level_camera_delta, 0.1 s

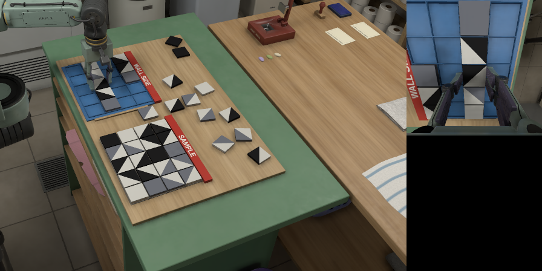R -250 1039 1269, 0 100 0, -90 0 -44, 47. Base. Camera 1081, 5 70 71, 100 -8 0

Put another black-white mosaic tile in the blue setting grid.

R500501500500500500510 B500500500
